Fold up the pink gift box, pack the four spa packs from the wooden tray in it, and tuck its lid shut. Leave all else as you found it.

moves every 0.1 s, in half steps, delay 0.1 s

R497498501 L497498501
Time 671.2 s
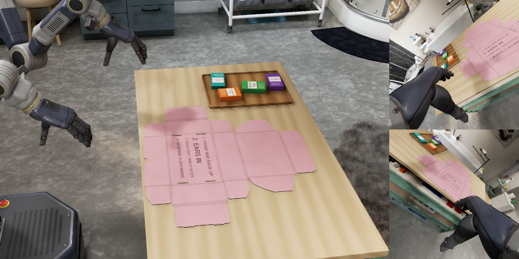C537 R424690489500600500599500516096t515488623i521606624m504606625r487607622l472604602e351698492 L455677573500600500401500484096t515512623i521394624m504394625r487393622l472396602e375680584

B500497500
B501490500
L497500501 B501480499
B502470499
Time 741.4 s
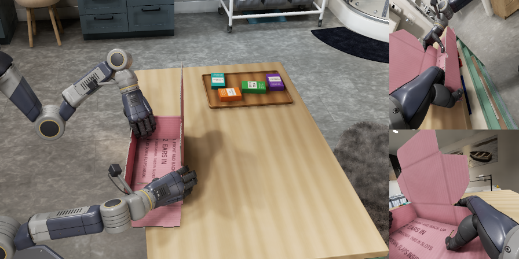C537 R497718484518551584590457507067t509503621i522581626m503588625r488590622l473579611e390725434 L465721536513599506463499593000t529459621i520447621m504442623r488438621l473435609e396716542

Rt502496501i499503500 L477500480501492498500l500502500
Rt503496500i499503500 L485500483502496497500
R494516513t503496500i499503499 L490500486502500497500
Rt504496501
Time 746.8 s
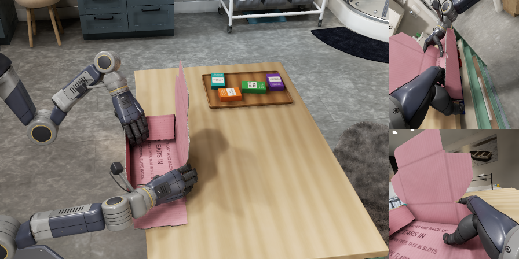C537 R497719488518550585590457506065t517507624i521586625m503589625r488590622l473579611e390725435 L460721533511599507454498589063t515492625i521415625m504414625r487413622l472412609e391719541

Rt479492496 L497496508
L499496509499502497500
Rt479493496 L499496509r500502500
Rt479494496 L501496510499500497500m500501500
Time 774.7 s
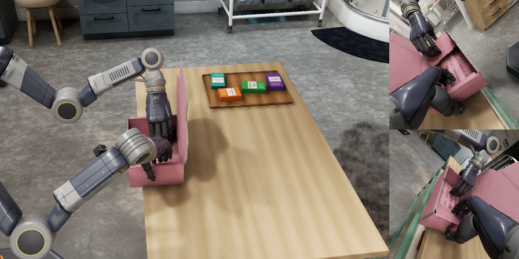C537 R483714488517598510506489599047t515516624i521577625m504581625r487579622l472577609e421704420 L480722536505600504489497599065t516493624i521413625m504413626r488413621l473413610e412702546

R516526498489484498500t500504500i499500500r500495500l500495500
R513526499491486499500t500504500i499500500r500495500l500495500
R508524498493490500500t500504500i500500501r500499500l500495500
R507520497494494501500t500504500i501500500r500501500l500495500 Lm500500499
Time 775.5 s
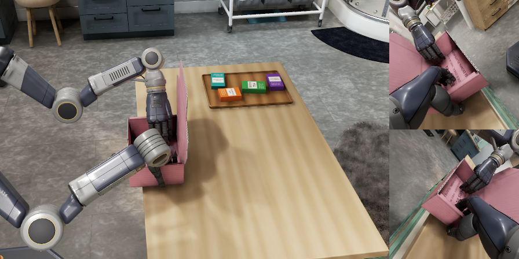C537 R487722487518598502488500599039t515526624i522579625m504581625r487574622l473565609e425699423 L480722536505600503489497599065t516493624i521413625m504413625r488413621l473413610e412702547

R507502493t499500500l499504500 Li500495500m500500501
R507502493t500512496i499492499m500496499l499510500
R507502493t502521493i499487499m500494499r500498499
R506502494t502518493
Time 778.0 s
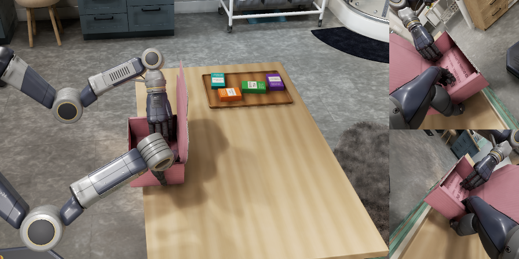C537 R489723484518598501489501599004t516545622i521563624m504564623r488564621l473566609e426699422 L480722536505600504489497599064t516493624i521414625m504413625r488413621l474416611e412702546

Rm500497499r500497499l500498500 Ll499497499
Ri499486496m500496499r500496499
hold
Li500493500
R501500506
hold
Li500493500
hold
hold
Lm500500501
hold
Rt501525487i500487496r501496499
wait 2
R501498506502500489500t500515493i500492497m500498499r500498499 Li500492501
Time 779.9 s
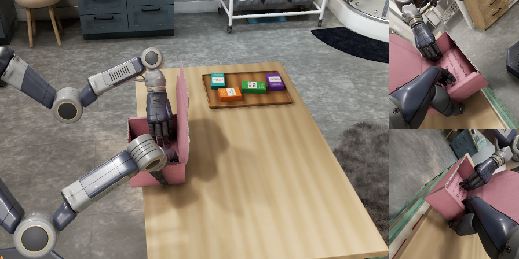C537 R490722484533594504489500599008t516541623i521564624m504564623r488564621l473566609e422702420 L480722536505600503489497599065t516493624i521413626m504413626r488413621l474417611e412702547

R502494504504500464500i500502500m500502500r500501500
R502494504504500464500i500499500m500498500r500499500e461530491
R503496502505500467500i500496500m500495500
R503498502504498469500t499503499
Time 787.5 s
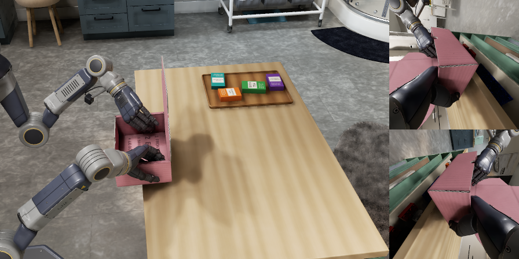C537 R484715480570571505494499600005t517541623i520561625m504562625r487563622l473563609e398719419 L475714537570571510486500599004t515462624i520443625m504442625r488442621l472412610e382723543

R499500502 B507519486
B511529479
B515538472
B518545466
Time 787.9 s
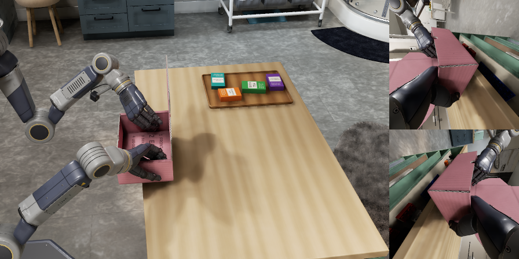C537 R485715483570571501499499600005t517541623i520561625m504562625r487563622l473563609e397719424 L479714540570571507491500600004t515462624i520443625m504442625r488442621l472412610e386723549

B521551462
B523556458
B525560455
B526561454
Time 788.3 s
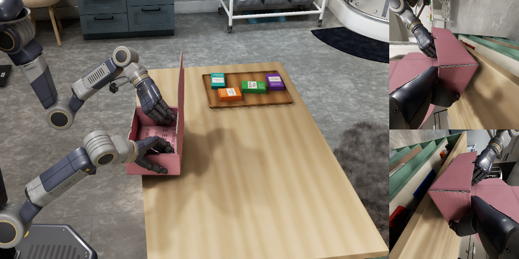C537 R491715491570571491513499599005t517541623i520561625m504562625r487563622l473563609e395719446 L492714548570571497505500600004t515462624i520443625m504442625r488442621l472412610e403723572

B526561454
B525560455
B523557457
B521552460
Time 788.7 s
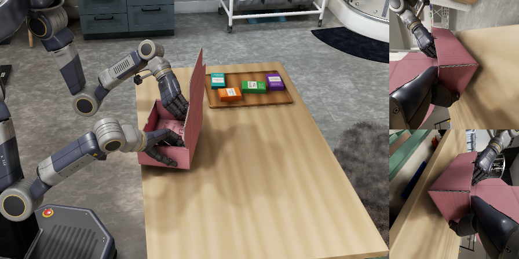C537 R497715497568571483525499597005t517541623i520561625m504562625r487563622l473563609e396719462 L506715554569571488517500599004t515462624i520443625m504442625r488442621l472412610e417723586

B519546465
Ri500492497m500494497l499499500 B516539471
B512531477
B508522483
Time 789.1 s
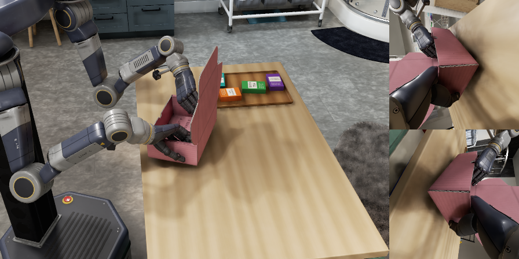C537 R502715502566571476535500594005t517541623i521561624m504562624r487563622l472563609e399719478 L517715558568571481527500596004t515462624i520443625m504442625r488442621l472412610e433723599

B505512491
hold
hold
hold
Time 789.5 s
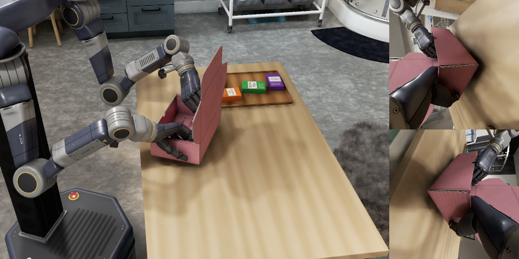C537 R504715503566571475537499593005t516541623i521561624m504562624r487563622l472563609e400719483 L519714558567571480529500596004t515462624i520443625m504442625r488442621l472412610e438723602

hold
hold
R501504503t501516494l501498500 L501506503
R497510501500500500500 L497512501
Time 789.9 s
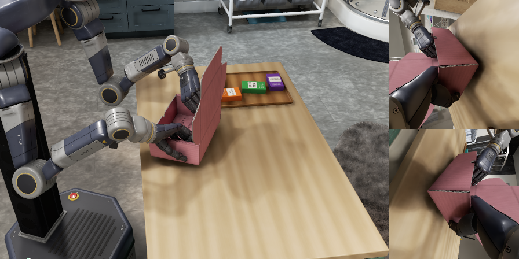C537 R503715502566571475537499593005t516541623i521561624m504562624r487563622l472563609e400719482 L519715558567571480529500596004t515462624i520443625m504442625r488442621l472412610e437723602

R497514501 L496514499
R497514501 L497516501
R497516501 L499518502
R499518502 L499518502
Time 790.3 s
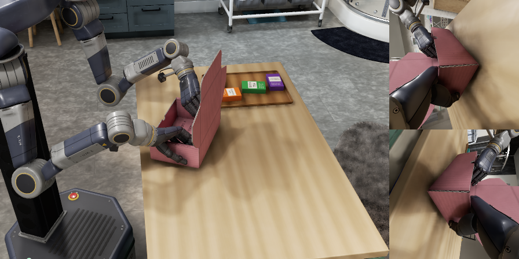C537 R503719502566571475536500593005t516541623i521560624m504562624r487562622l473562610e398720484 L519719558567571480529500596004t515462624i520443625m504442625r488442621l473412610e435724604

R499518502 L499518502
R497518501 L499520502
R497524501 L497528501
R499534502 L499536502
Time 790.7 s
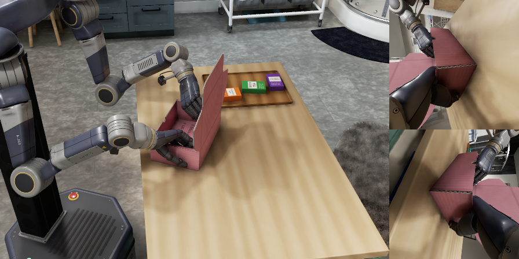C537 R503721502566571475537499593005t516541623i521560624m504562624r487563622l472562610e397721485 L519720558568570479529500596004t514462624i520443625m504442625r488442622l472412610e434725604

R499540502m500496499l500497499 L499542502
R500544500 L501546503
R503544499 L501546503
R503544499
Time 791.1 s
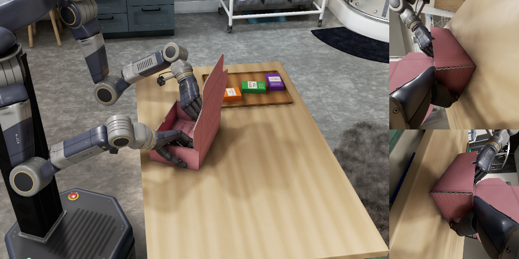C537 R503721502564573475538499592005t513541623i521560624m504562624r487563622l471562609e398720485 L518721558567572480527501596004t512462623i520444625m504443625r488442622l472412610e434725604

hold
hold
Rt503512495i500495498m500497499l502498500 Lt504486495i500507497m500505498r500502499
R504540498t501504499i500498500m500499500r500499500l501499500 L503540502t502495498i500503499m500502499r500501500l500499500
R504536498t500499500i500501500m500501500r500501500l500501500 L503538502t500501500i500499500m500499500r500499500
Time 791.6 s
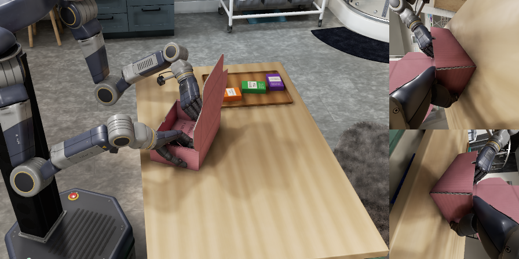C537 R503721503563573475538499592005t512541623i521560624m504562625r487563622l471562610e398720485 L518721558566572481527501596004t511462623i520443625m504443625r487442621l472412610e434725604

R504532498t501498500i500502500m500502500r500502500l500502500 L503534502t501502500i500498500m500498500r500498500l500498499
R501520498t501497500i500504500m500504500r500504500l500503500 L501522503t501503500i500496500m500496500r500496500l500497499
R497504501t501497500i500504500m500505500r500505500l500505500 L498506503t501503500i500496500m500496500r500495500l500496498
R489474502t501484501i500513501m500512500r500510500l499513500 L488474507t502512500i500488500m500488500r500493500l500490496
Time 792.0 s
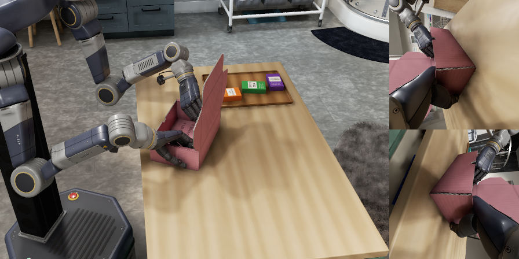C537 R502722503562575475538500592011t512538623i521563624m504565625r487566622l471565610e398720485 L518722558564574482528500596011t511466623i520440625m504439625r487439622l472409609e435725604

R480448506t502484501i500511501m500508500l500510500 L480448508t503520501i500481500m500486500r500482500l500488494
R481452507t502487501i500506501l502507499 L481452507t503526501i500475500m500476500r500477500l500490495
Lt502523500i501478500m500481500r500481501l500495497
Rt501497500 Lt501514500m500484500r500485500
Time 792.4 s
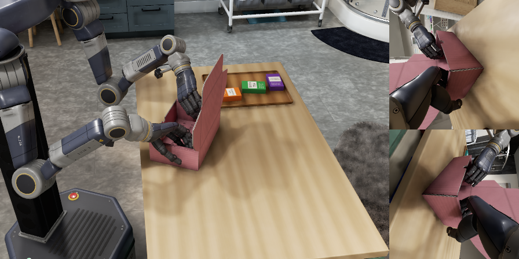C537 R500714503565572475537499593036t514522624i521574625m504574625r487574622l471576610e398720484 L515714559567572480528500596048t514485625i520421625m504423626r487421622l472400605e436724604

hold
L500500500r500496499
hold
R496498502
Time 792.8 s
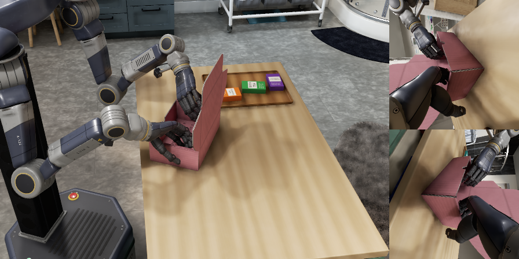C537 R500714503565571475537499593039t515520624i521573626m504574625r487575622l472577609e398720484 L515714559567571480529500596077t515499625i521408625m504407626r487407622l472398604e435724604

L498498499
Ri500501500
Ll500498499
L499500502l500499500
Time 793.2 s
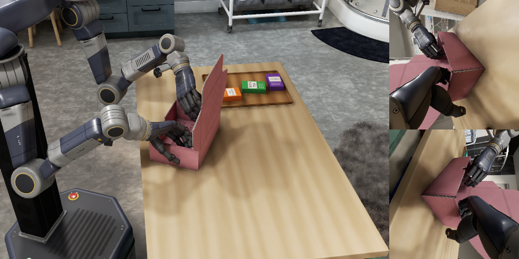C537 R500714503566571475537499593039t515520624i521574626m504574625r487575622l472577609e398720484 L515714559567571480529500596077t515499625i521408625m504407626r487407622l472398604e435724604

Ll500501501
R497494501 L499494502l500503502
R497480501e501480496 L499482502l500504502e501482496
R499464502e499464497 L497466501l500505502e499464497
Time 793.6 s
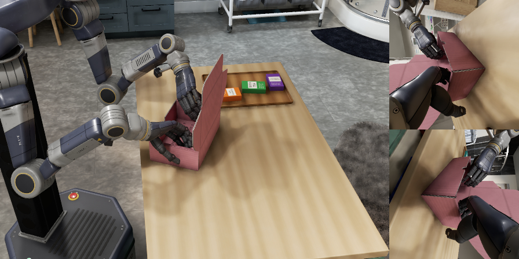C537 R500713503566571475537499593039t515520624i521574626m504574625r487575622l472577609e398720484 L515713559567571480529500596077t515499625i521408625m504407626r487407622l472399604e436724603

R499458502e500456500 L497458501l500505502e500456500
R498462503e499460502 L496462502e499458502
R499474502e499470502 L499474502l501503502e499470502
Le500486500
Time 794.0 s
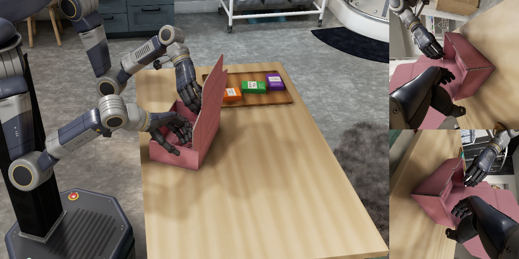C537 R500705504566571475537499593039t515520624i521574626m504574625r487575622l472577609e398711484 L515705559567571480529500596077t515499625i521408625m504407626r487407622l472405607e436716603

R497498501 L499498502l500501500
Ll500499500
hold
Ll500500501
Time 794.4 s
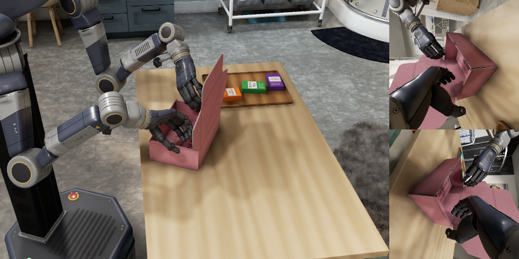C537 R500704503566571475537499593039t515520624i521574626m504574625r487575622l472577609e398710484 L515704559567571480529500596077t515499625i521408625m504407626r487407622l473407607e435714603

R498496499502502501500 L498498513501500503500l500499500
R493492493508506503500 L503496554502494508500
R489490488514508504500 L509494592503488514500l500499500
R484488487518510505500 L514492607502488518500
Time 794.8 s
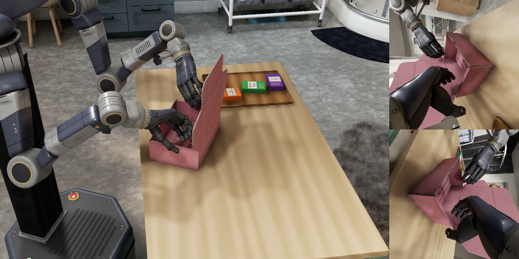C537 R499703503564573475539497592039t515520624i521574626m504574625r487575622l472577609e398710484 L516704564566573482527500596077t515499625i521407625m504407626r487407622l473406607e436714604

R484486485520510506500 L522492605502488518500
R482486481522512507500 L539496597503488517500
R481484478523514508500 L556500587503488517500
R480484480525514509500 L574502573503488517500
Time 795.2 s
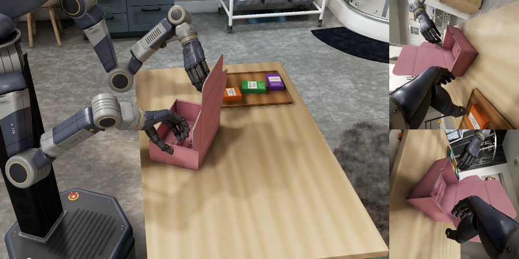C537 R496701499559578482546486588039t515520624i521574626m504574625r487575622l472577609e397710484 L521703586557581488518501598077t515499625i521407625m504407626r487407622l473407608e446711606

R480484480523514508500 L586502562503490514500
R480486480523512508500 L594504550504492512500
R480484480525514509500 L597504542503492509500
R479482477525514509500 L597504538503492509500e567434518
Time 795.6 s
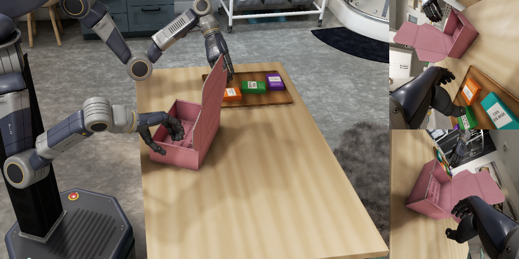C537 R491697494551585493557472577039t515520624i521574626m504574625r487575622l472577609e395710483 L541704602546588494510501599077t515499625i521407625m504407626r487407622l473407608e466697612

R479482477527514510500 L591504533502492508500
R480482475529516510500 L577504524501494506500
R482480474529518510500 L557502518502496504500
R483480475529516510500 L528500509
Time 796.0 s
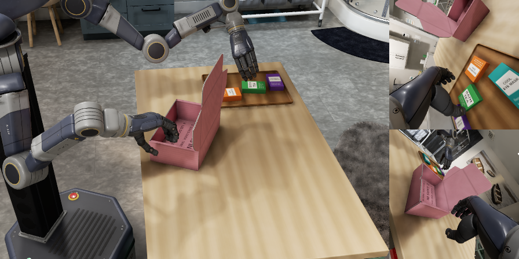C537 R487694490545589504567463565039t515520624i521574626m504574625r487575622l472577609e395710482 L558705608541591497506501600077t515499625i521407625m504407626r487407622l473407608e476686616

R484482477529516510500 L506500502
R488482478527516510500
R493482478527516510500
R498482482527514510500 L498498499
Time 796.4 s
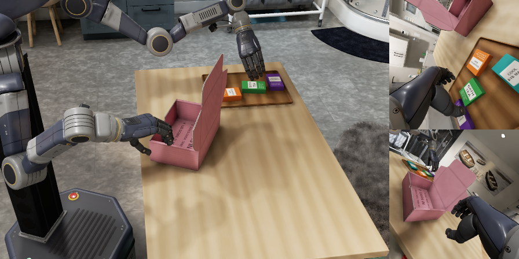C537 R484690485539590520578456545039t515520624i521574626m504574625r487575622l472577609e395709480 L562706610540591498505500600077t515499625i521407625m504407626r487407622l473407608e478682618

R501482484525514509500
R503482485526516508500
R505480484526516508500
R509480487525514509500
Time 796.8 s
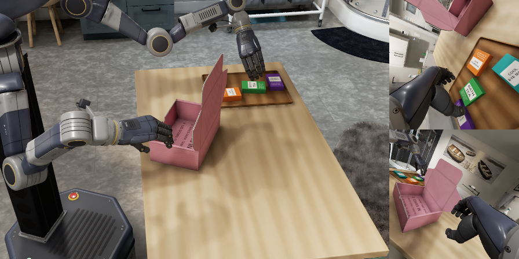C537 R484686482536588532585455529039t515520624i521574626m504574625r487575622l472577609e396708479 L562706610541591498505500600077t515499625i521407625m504407626r487407622l473407608e478682618

R512480486525514509500
R513480487526516508500
R513478487528516509500
R515478488528516509500e507488486
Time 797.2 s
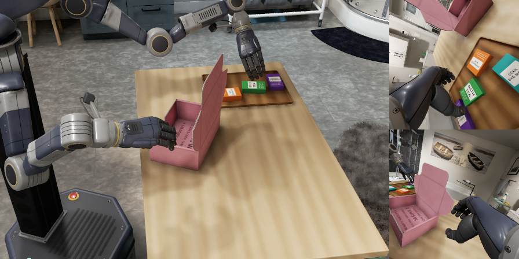C537 R487682479534583545590457510039t515520624i521574626m504574625r487575622l472577609e399706477 L562706610541591498505500600077t515499625i521407625m504407626r487407622l473407608e478682618

R517480489528516509500
R517484489525514509500
R518484490525514509500
R519486493528516509500
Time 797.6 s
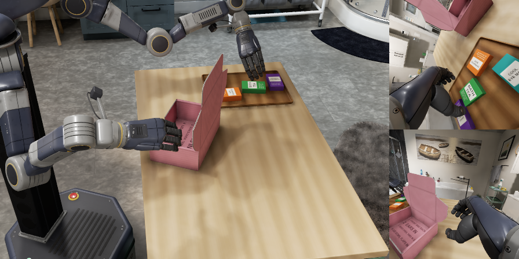C537 R492677477534573559593465489039t515520624i521574626m504574625r487575622l472577609e401703474 L562706610541591498505500600077t515499625i521407625m504407626r487407622l473407608e478682618

R517488497528516509500
R516490498526516508500
R517494499525516509500
R517500504527516510500
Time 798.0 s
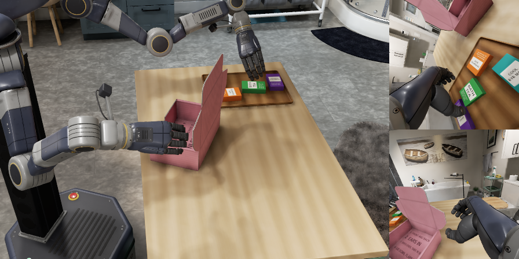C537 R496674476537564567593474474039t515520624i521574626m504574625r487575622l472577609e403703474 L562706610541591498505500600077t515499625i521407625m504407626r487407622l473407608e478682618

R517504507529516510500
R519510510529516510500
R518512512529516510500
R516512513526516508500
